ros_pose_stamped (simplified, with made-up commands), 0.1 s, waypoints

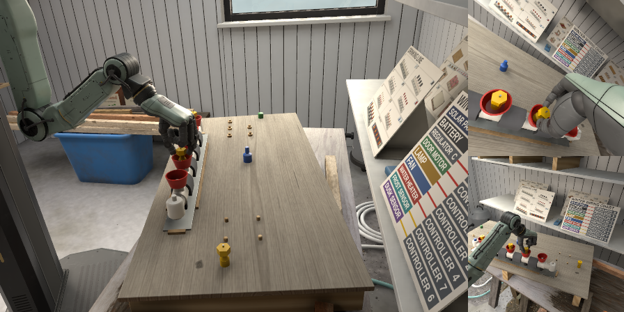R 445 -182 851, 0 0 -100, 88 -48 0, 16, tips 19 32 148, 22 79 149, 8 54 84, -14 50 74. Base. Camera 396 -1098 1264, 19 88 -44, 97 -24 -7
pose: {position: {x: 0.4446, y: -0.1819, z: 0.8513}, orientation: {x: 0.860, y: 0.510, z: 0.000, w: 0.002}}
gripper: {position: 0.0156}
thumb: {thumb_x: 0.0189, thumb_y: 0.0316, thumb_z: 0.1483}
index: {index_x: 0.0217, index_y: 0.0786, index_z: 0.1492}
middle: {middle_x: 0.0084, middle_y: 0.0539, middle_z: 0.0836}
ring: {ring_x: -0.0137, ring_y: 0.0502, ring_z: 0.0743}
base: {forward: 0.0000, left: 0.0000, turn_left: 0.000}

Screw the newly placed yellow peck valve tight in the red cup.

pose: {position: {x: 0.4443, y: -0.1819, z: 0.8521}, orientation: {x: 0.858, y: 0.513, z: 0.000, w: 0.003}}
gripper: {position: 0.0078}
thumb: {thumb_x: 0.0030, thumb_y: 0.0382, thumb_z: 0.1484}
index: {index_x: 0.0367, index_y: 0.0725, index_z: 0.1493}
middle: {middle_x: 0.0084, middle_y: 0.0539, middle_z: 0.0832}
ring: {ring_x: -0.0137, ring_y: 0.0512, ring_z: 0.0735}
base: {forward: 0.0003, left: 0.0000, turn_left: 0.000}
